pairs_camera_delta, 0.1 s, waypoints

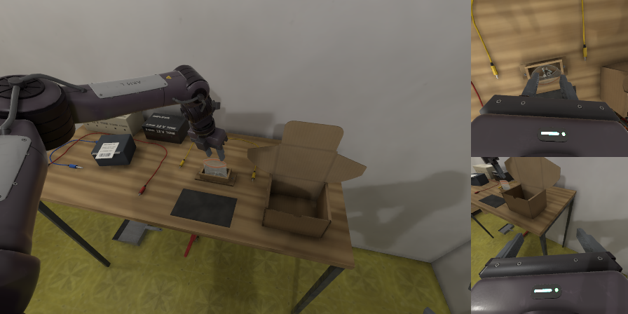R 412 273 396, -30 -33 89, 94 -27 21, 110. L -69 -7 726, 17 60 78, 88 27 -40, 42. Base. Head 13 44. Camera 616, 0 -72 -70

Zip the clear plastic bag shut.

R: position x=+0 y=+0 z=+0 | L: position x=+6 y=-1 z=-2 rotation rx=+4.6 ry=+16.2 rz=+4.9 | base forward=+0 left=+0 turn_left=+0.0 | head pan=-0.5 tilt=+0.1
